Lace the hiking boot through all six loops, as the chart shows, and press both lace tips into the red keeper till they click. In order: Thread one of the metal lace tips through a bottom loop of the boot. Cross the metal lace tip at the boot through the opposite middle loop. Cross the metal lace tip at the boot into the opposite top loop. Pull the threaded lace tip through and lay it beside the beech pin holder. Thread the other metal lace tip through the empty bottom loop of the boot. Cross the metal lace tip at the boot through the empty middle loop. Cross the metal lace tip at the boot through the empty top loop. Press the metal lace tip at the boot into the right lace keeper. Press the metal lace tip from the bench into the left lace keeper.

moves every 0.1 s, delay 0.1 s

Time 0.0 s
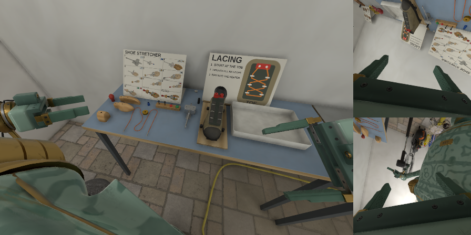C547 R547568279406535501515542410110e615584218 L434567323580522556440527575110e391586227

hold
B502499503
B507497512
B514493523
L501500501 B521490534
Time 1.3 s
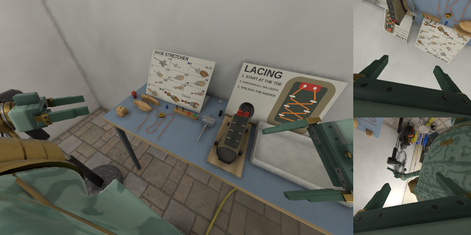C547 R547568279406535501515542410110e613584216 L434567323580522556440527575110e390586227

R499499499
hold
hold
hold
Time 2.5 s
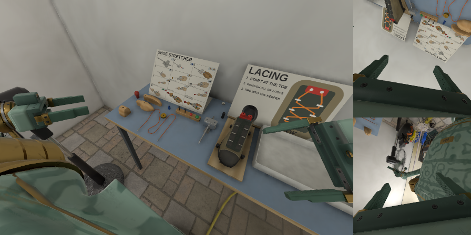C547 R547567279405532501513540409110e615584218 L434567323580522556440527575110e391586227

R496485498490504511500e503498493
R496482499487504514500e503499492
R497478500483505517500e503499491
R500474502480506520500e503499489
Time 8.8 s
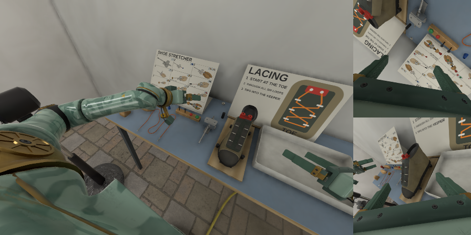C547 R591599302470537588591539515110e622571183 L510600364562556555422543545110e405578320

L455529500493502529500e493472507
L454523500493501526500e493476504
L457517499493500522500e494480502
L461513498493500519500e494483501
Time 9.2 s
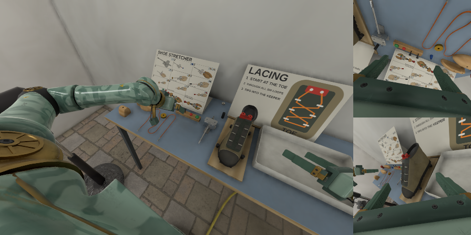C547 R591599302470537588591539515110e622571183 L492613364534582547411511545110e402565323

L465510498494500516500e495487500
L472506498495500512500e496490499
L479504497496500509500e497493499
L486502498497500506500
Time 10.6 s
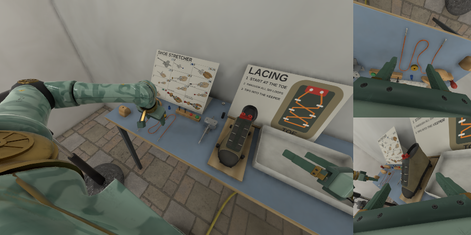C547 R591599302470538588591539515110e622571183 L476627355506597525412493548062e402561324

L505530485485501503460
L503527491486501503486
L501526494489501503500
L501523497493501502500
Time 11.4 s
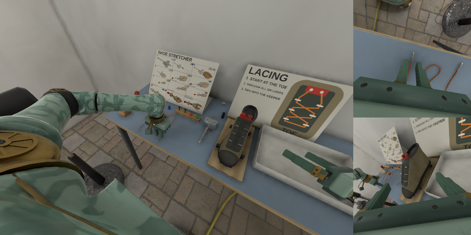C547 R591599302470537588591539515110e622571183 L478645349499600500414500550018e411571327

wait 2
L500501500500500500496
L500503501
L500505501
L501505501
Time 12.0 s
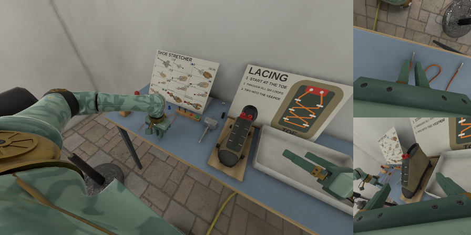C547 R591599302470537588591539515110e622571183 L478645349499600500414500550014e412571327

L501505501
L501505501
L501504501
L501504501
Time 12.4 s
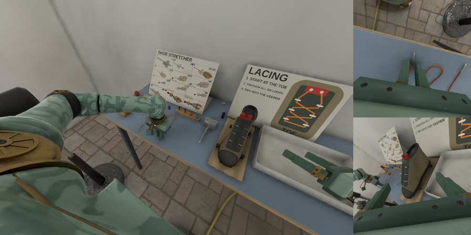C547 R591599302470537588591539515110e622571183 L478648350499600500414500550014e413572327

L500503500
L500503500
L500503500
L500503499
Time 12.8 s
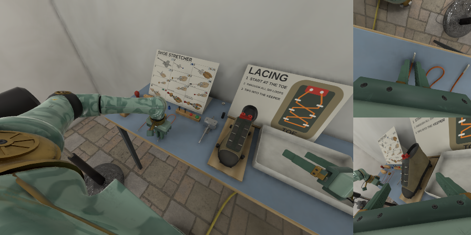C547 R591599302470537588591539515110e622571183 L479650350500600500414500550014e413573327

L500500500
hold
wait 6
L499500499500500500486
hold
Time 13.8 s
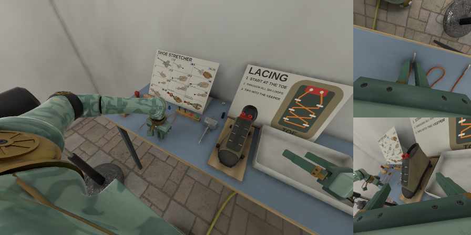C547 R591599302470537588591539515110e622571183 L479650350500600500414500550014e413573327

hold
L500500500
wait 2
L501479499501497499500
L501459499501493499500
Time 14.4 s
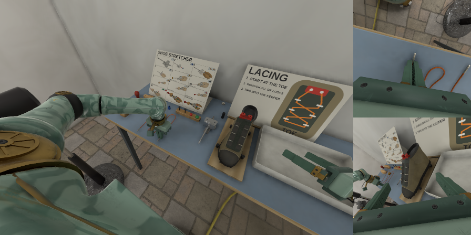C547 R591599302470537588591539515110e622571183 L479649350499600500413500550003e413573327

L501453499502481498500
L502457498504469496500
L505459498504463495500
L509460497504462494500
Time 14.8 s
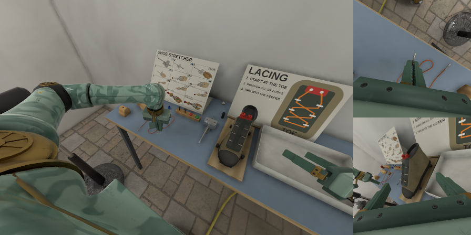C547 R591599302470537588591539515110e622571183 L479630350503600505402502519004e409566328

L516462494503462493500
L524465492503463492500
L532470490502463492500
L538476488502463491500
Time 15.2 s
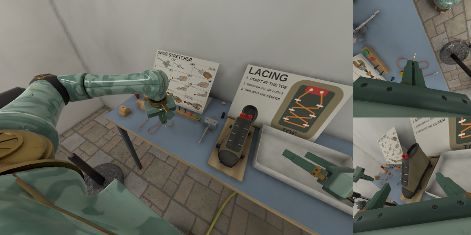C547 R591599302470537588591539515110e622571183 L487615347508599513407512465003e410560330

L542481486502462490500
L543483486501463489500
L544483486500463488500
L543483486500464487500
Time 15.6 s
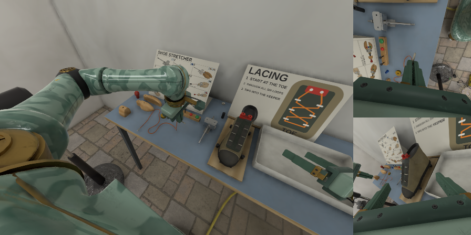C547 R591599302470537588591539515110e622571183 L503608342511597519436522426003e424559336

L543483486500464487500
L543483486499464486500
L543485486499464485500
L541488486499464485500
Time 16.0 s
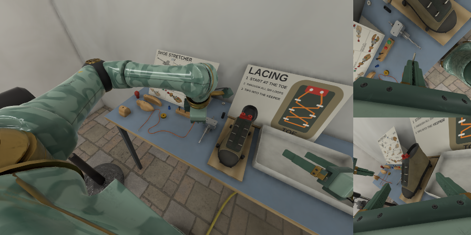C547 R591599302470538588591539515110e622571183 L524600336517595527494529404003e442555340

L537496487498465484500
L533505488497465483500
L525513491497466482500
L518519493497466482500
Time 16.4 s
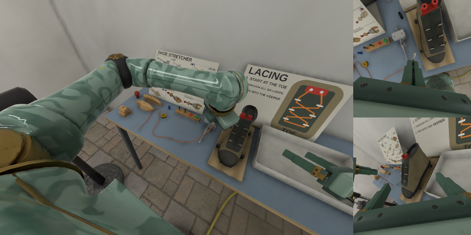C547 R591599302470538588591539515110e622571183 L539600331521591535549521415003e459551340

L513522494497467481500
L510524495497471483500
L509527495498482489500
L509528495
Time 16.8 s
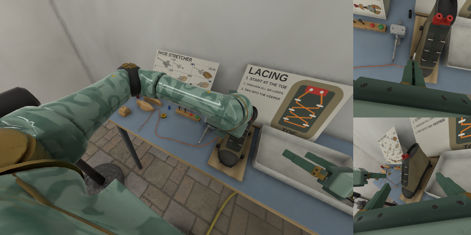C547 R591599302470537588591539515110e622571183 L545610328525588541584502445003e465557338

L506518497500499499500
hold
hold
hold
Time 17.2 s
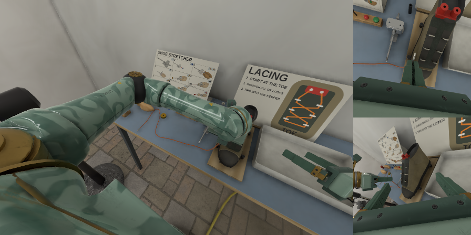C547 R591599302470537588591539515110e622571183 L547616327525587542585500448003e468562337

hold
hold
L502510492498500501500
L505521484497500502500
L508526479496501502500
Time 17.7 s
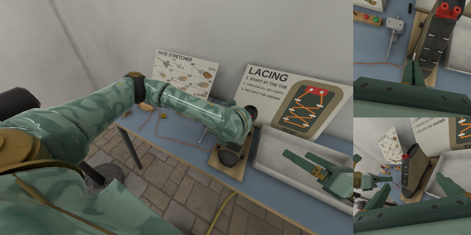C547 R592599302470537588591539515110e622571183 L547617326525588541585500448003e468563336

L508524481496501502500
L508519491
L508512502
L507507507502500499500
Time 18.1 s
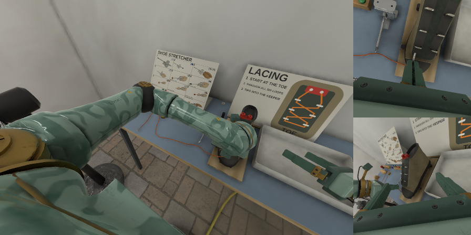C547 R591599302470537588591539515110e622571183 L550627319522590536585500447003e474569333

L506502508503500498500
L505498507504500497500
L504496507504500497500
L504497507504500497500
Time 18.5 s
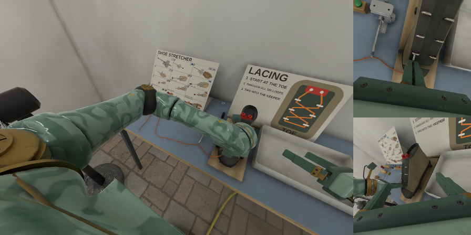C547 R591599302470537588591539515110e622571183 L553629323524588540585500447003e474571332

L504497507504500497500
L503497506505500497500
L504497507505500498500
hold
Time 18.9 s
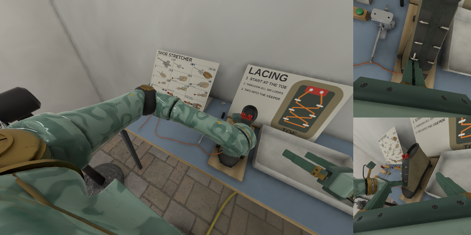C547 R592599302470537588591539515110e622571183 L555628325528585544585500447003e474571332

L502499503501500499523
L501500503
hold
hold
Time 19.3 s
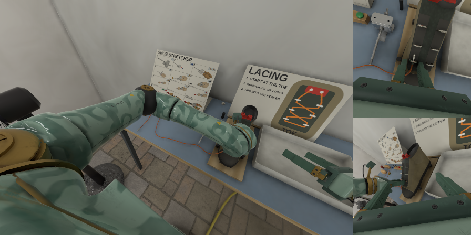C547 R591599302470537588591539515110e622571183 L556627326529584546585500447026e474571332

hold
L501498502
L502496504
L503493506
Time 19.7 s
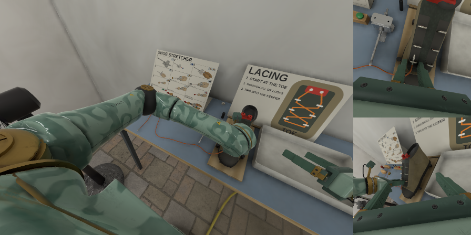C547 R591599302470537588591539515110e622571183 L556627327529584546585500447026e474571332

L504492507
L505492507
L505493507
hold
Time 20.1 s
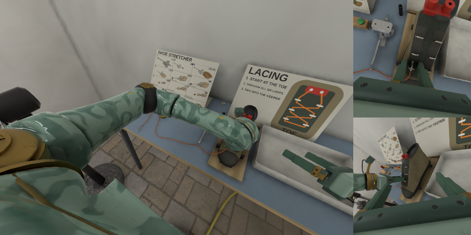C547 R591599302470537588591539515110e622571183 L558624330529584546585500447026e475569332

hold
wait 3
L500500501
L501501501500499500500
L501501501
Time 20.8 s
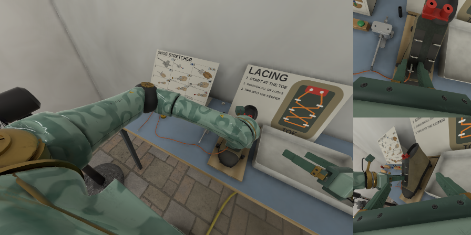C547 R591599302470537588591539515110e622571183 L558624330529584546585500447026e475569332

L501502501
L500499500
hold
hold
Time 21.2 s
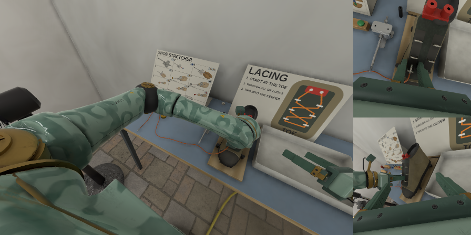C547 R592599302470537588591539515110e622571183 L559624331529584546585500448026e476569332

hold
hold
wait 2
L499500500500500500474
hold
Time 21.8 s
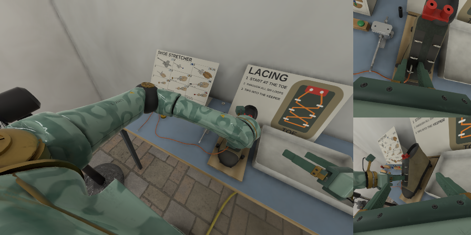C547 R591599302470537588591539515110e622571183 L559624331529584547585500448024e476569332

hold
hold
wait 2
L500497500504500498500
L501494501508500496500
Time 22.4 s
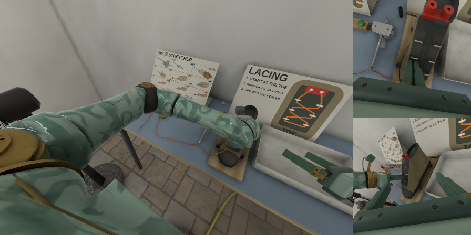C547 R591599302470537588591539515110e622571183 L559624331529583547585500448003e475569332

L500493500511500493500
L500494499515500491500
L499495499517500490500
L500495498516501490500
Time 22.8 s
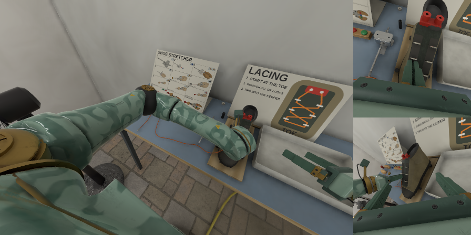C547 R591599302470537588591539515110e622571183 L559621331537570561585500448003e475571332

L500494499514501491500
R498500502500500500460 L500492500512501492500e499504499
R487503512501499500460 L502485502507508490500e489489508
R475505522502498500460 L505478504502517488500e475475517
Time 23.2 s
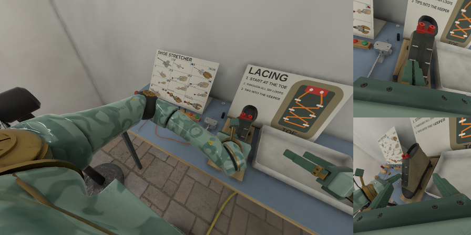C547 R591599302469537588591539515080e622571184 L559619331547552572584499446003e474574331

R468507528502498500476 L506477506497522488500e466468521
R468507528502498500500 L506479506494524489500e463467518
R469507527502499500500 L507480505493525489500e461471514
R469507527502498499500 L507480504492526489500e463476509
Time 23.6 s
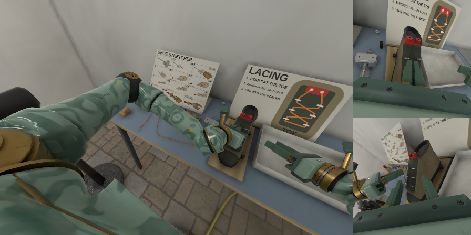C547 R578602314466534588590539519045e618583195 L562609333574543551562483424003e462563338

R469507527502498499500 L506481504492526490500e465483506
R471506526502498500500 L505482505493524491500e472492502
R481504516 L503489503496515494500e483498501
R493501505501500500500
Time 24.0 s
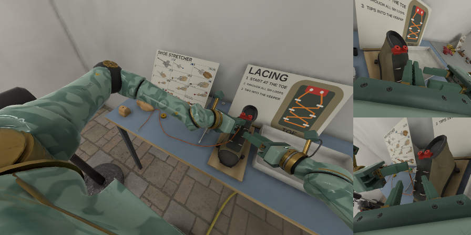C547 R566605325464532587590538523045e611593209 L564602335592535518530467411003e449556340

L500498500500501499500
hold
hold
hold
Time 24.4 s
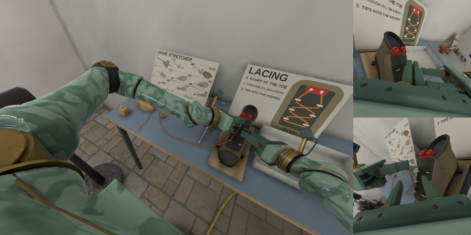C547 R565605326464532588590538523045e609595210 L564602335593534516528466410003e447556340

hold
R500499499 L500499499
R500499499 L500499499
L500499499
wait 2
R496501507500500500476
R493502515501500500468
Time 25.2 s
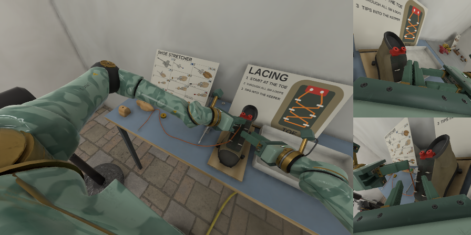C547 R565605325464532588590538523045e609595210 L564601335593534516528466410003e447556340

R491502517
R492502515
R495502511500501500500
R496502508
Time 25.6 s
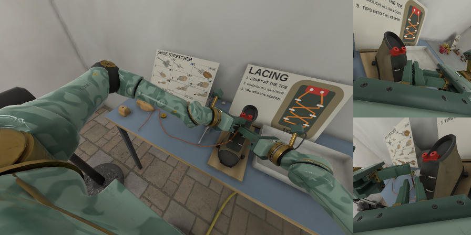C547 R562606332464531588590538523013e606597216 L564601335593534516528466410003e447556340

R498501504
hold
hold
R500499500500500500486
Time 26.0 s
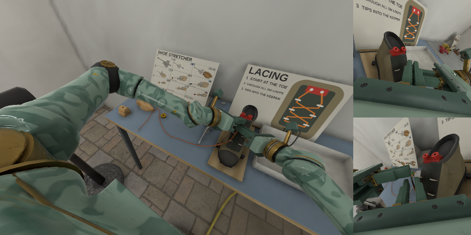C547 R561607334465531588590538523013e604598218 L564601335593534516528466410003e447556340

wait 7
R499499500
hold
hold
L500500499500500500517
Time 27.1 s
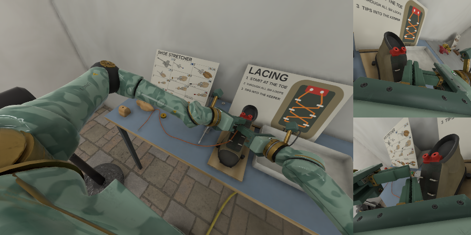C547 R561607334465531588590538522003e604597219 L564601335593534516528466410003e447556340

hold
hold
L500499500
L491496500500500500504
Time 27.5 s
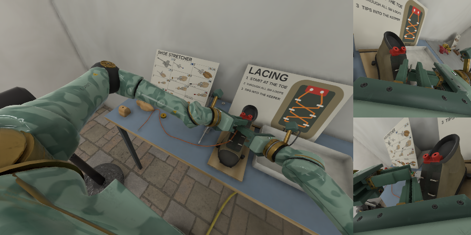C547 R561607335465531588590538523003e604597219 L564602335593534516528466410020e447556340

L475490501499500500500
Re505493501 L471489501
Re513483503 L484494500
Re518476505 L497498500
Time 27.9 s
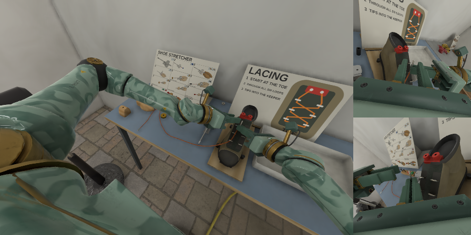C547 R561607335465531588590538523003e606597219 L556599335593534516528465410024e439554340

Re517475506
Re515475507
Re513477507
R500500499499502499500e508484506 L494501501500501501500
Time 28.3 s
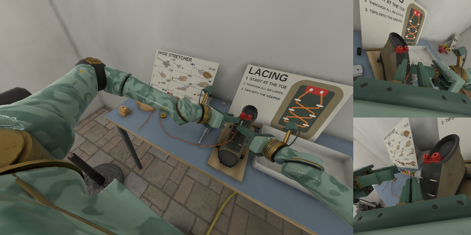C547 R561607335465531588590538522003e612587222 L556599336593534516528465410024e438554340

R500502497495510495500e497502504 L477505509498501501500
R499503494491519491500 L458508515497501501500
R497503493488524489500 L447510518496501502500
R499503492487525490500 L451509517496501502500
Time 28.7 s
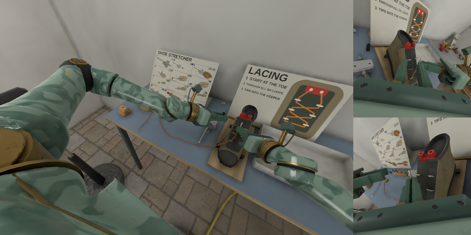C547 R561608333484541590595531503003e611587224 L544601340592536514528463411024e428554338

R500505492485524492500e473514528 L472506511
R500506491482522495500 L491503503
R499507490478519499500
R498508489476516504500
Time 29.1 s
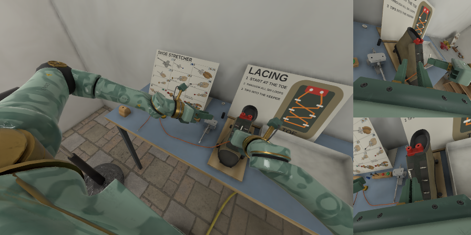C547 R561611330516561577592518466003e600593234 L534603344592538512527461412024e416554334

R498507489475512509500e478498525
R499507489475509512500e485493522
R499507490475507515500e489490520
R498507491475507516500e493487519
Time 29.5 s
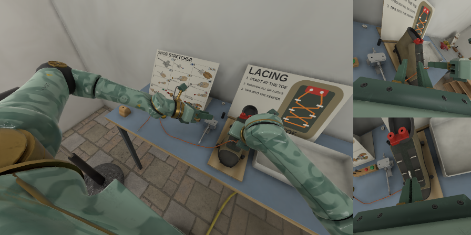C547 R560614325517586548583514446003e592593244 L534603344592538512527461412024e416554334

R498506491476507516500 L500499500
R499505491479506515500
R499502494487503509500
hold
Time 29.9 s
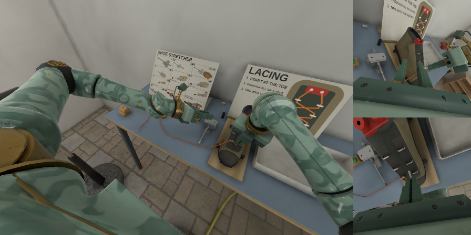C547 R560616322499599517574512434003e590587251 L534603344592538512527461412024e416553334

hold
hold
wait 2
R500501499
hold
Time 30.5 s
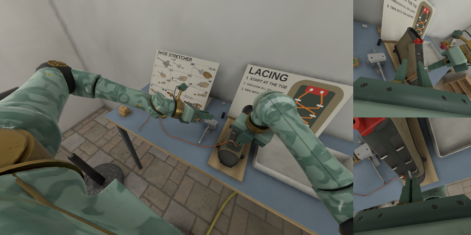C547 R560616322499599515574511434003e589585252 L534603344592538512527461412024e416553334

hold
R501500500
R504505503500499500500
R506511506499498499500
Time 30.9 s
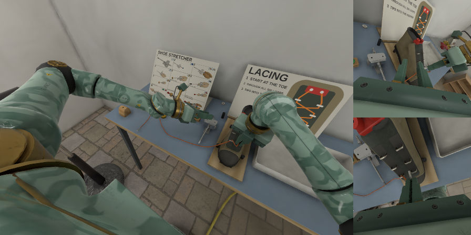C547 R560617322499599515574511434003e589586252 L534603344592538512527461412024e416553334

R506510506499496498500
R505505504499495497500
R505501503500494495500
R506499504503494493500
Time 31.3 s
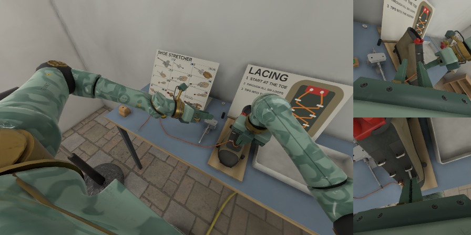C547 R563621324501599513579507439003e588586253 L534603344592538512527461412024e416553334

R505500504508496490500
R504501504512497488500
R504500505514497488500
R504500506515497488500
